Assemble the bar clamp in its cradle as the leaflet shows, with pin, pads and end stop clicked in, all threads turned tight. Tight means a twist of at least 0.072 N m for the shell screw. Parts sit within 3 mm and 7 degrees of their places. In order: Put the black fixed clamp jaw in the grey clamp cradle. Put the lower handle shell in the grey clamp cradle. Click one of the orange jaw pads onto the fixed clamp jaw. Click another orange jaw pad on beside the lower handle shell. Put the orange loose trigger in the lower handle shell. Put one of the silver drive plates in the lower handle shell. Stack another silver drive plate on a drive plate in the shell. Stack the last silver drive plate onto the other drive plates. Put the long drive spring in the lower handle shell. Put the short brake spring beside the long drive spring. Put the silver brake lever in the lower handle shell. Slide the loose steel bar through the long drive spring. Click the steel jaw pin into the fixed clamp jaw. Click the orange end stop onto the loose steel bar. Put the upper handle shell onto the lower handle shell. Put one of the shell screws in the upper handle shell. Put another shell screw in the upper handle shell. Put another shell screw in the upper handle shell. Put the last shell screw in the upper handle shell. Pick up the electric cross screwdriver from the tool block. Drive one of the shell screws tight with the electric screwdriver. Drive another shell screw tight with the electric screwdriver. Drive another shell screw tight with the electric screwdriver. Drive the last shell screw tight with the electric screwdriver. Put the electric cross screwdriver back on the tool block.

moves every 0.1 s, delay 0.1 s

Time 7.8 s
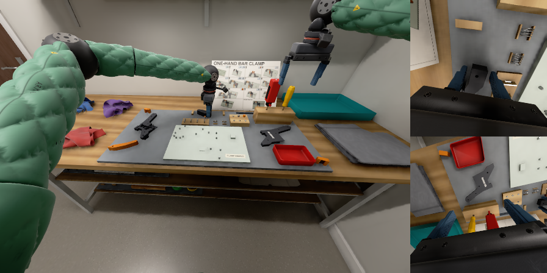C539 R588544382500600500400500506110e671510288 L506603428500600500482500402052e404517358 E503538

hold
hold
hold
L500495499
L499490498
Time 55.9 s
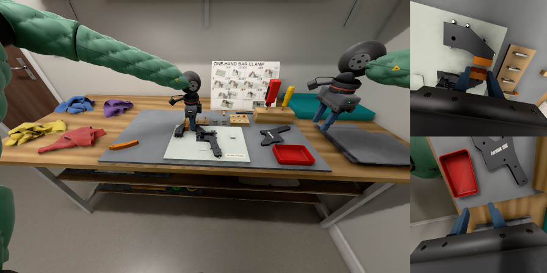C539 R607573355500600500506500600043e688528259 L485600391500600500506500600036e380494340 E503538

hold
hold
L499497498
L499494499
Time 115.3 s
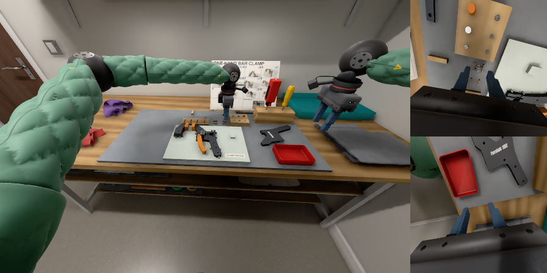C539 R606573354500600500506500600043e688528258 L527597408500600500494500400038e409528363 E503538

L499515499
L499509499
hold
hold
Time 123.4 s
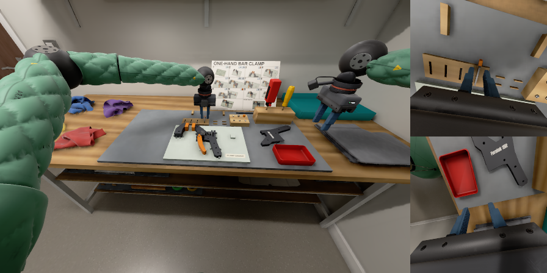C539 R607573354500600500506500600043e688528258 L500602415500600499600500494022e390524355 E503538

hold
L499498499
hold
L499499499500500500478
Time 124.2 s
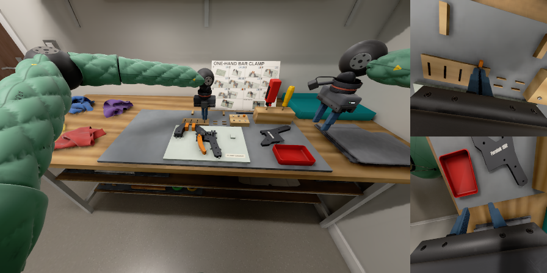C539 R607573354500600500506500600043e688528258 L500603415499600500600501494003e390524355 E503538

hold
L499495499
L499488499
L500482496
L502479490
L506481478
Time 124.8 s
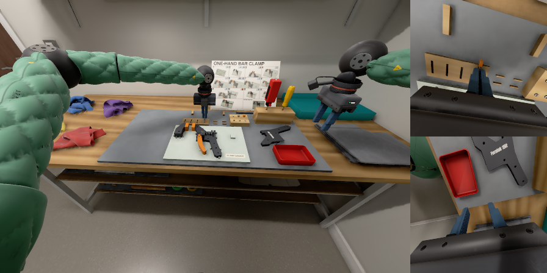C539 R607573354500600500506500600043e688528258 L500599414499600500600501494003e389522355 E503538

L510486464
L513490453e502491498
L515491446e503490498
L515492447e504491499
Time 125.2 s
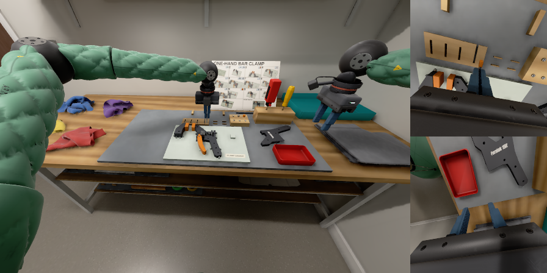C539 R607573354500600500506500600043e688528258 L503593402499600501600501494003e388518353 E503538

L513495452e505496501
L509501463e506499502
L505509479
L502511491
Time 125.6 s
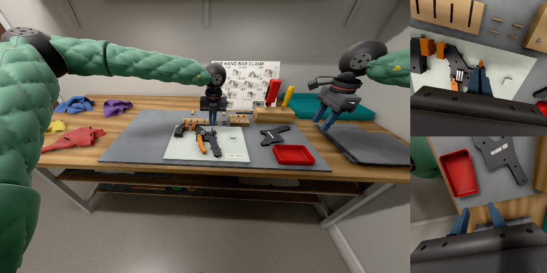C539 R607573354500600500506500600043e688528259 L509592383499600501600501494003e388514352 E503538

hold
hold
hold
hold
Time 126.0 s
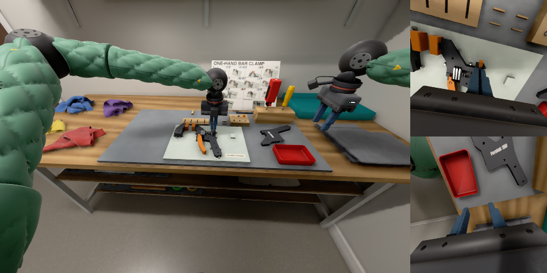C539 R607573354500600500506500600043e688528258 L510595380499600500600501494003e389515352 E503538

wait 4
L499499499
hold
hold
hold
L499499499
L499500499500500499500
L499501499
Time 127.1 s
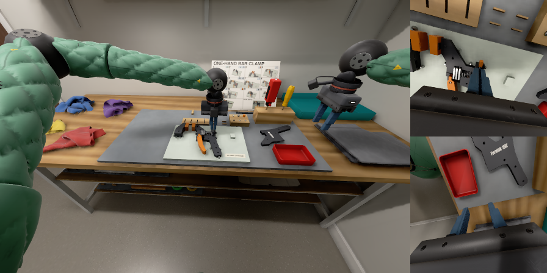C539 R607573354500600500506500600043e688528258 L510595381499600500600501494003e389515353 E503538

L499501499
L499501499
L499501499
L499501499
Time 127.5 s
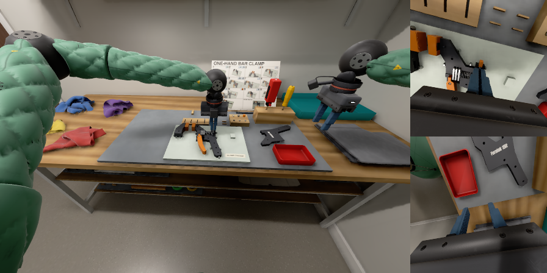C539 R607573354500600500506500600043e688528258 L510596381500600500600500494003e388516353 E503538

L499501499
L499502499
L499503499
L499504499
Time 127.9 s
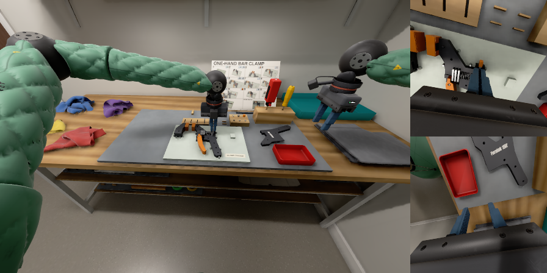C539 R607573354500600500506500600043e688528258 L510597381500600500600500494003e388516353 E503538

L499503499
hold
hold
R504498492 L499499499500500500510
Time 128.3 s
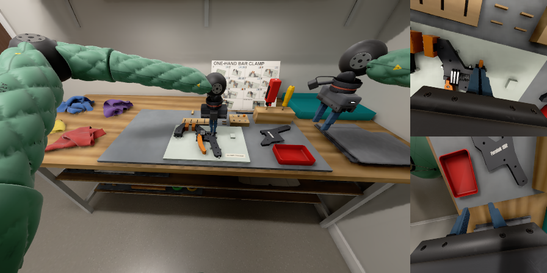C539 R607573354500600500506500600043e688528258 L510599381500600500600500494003e389517353 E503538

R510498484 L499498499500500500509
R518498474 L499494499
R523499468 L500488499500499500500
R526499464 L502482503500496500500
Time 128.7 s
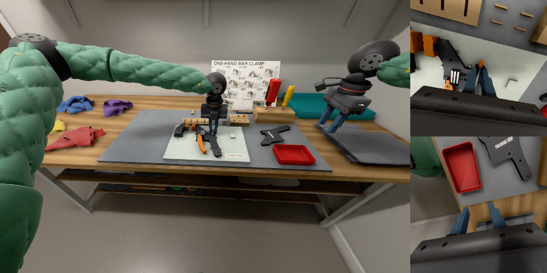C539 R611573348500600500506500600043e691533252 L510598380500600500600500494012e389517353 E503538

R527498462 L505480510500491500521
R527498463 L511487524500481500500
R527499463 L517495536500471500500e530498511
R526499465 L522500543500466500500e537499513
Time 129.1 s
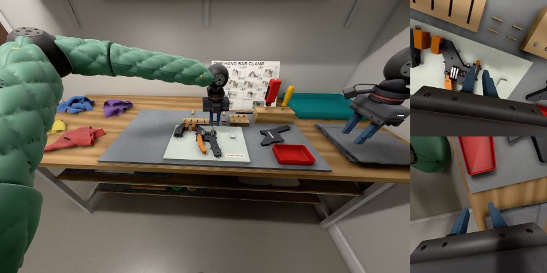C539 R622573334500600500506500600043e694546234 L512592386500600500600500509029e392514354 E503538

R525498465 L523499545501464500500e539499512
R520498471 L523499545501463500500e541502512
R514498478 L523499545501463499500e542504512
R507498488 L522500545501463499500e543504511
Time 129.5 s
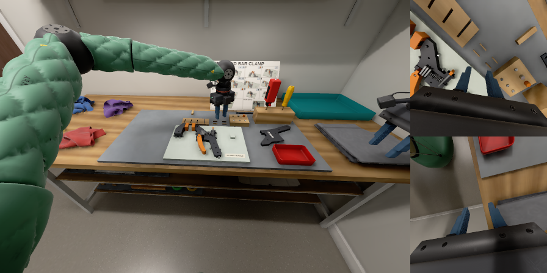C539 R632573320500600500506500600043e694559219 L521592404500600500583500555033e405512358 E503539

L523500545501463500500
L526500543501464500500
L530501540501466500500
L534502532501473500500
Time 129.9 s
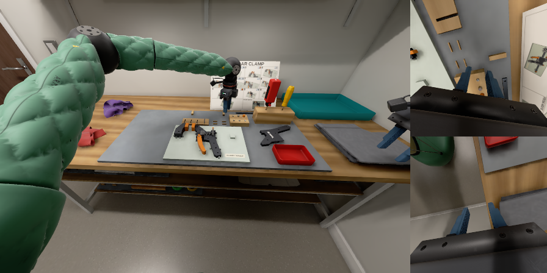C539 R634573318500600500506500600043e694561216 L532593422500600500544500590033e422514361 E503538

L535502523501480500500
L535504515501486500500
L536505510501490499500
L536506505501494499500
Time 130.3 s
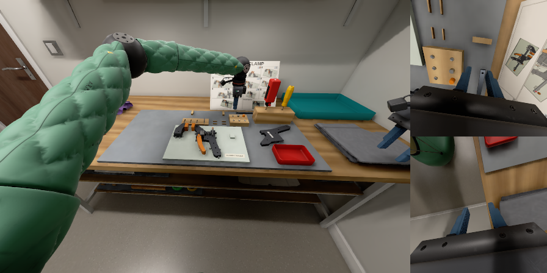C539 R634573317500600500506500600043e694561216 L546594433499600500514500599033e441517363 E503538

L535505502501496500500
L530504500
L523503500501499500500
L511501501
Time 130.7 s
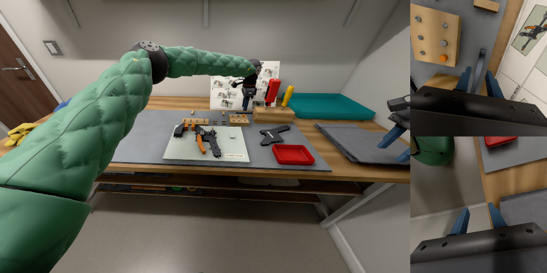C539 R634573317500600500506500600043e694561216 L560597435499600500507500600033e457522363 E503538

hold
hold
hold
hold
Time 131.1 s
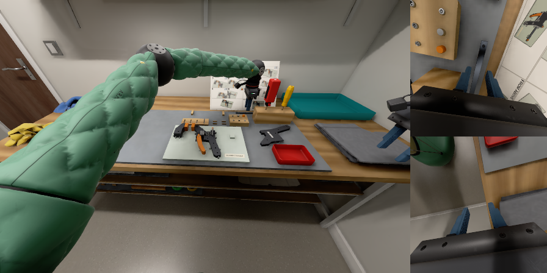C539 R634573317500600500506500600043e694561216 L563598435500600501507499600033e460523363 E503538

hold
hold
hold
hold
L498502499
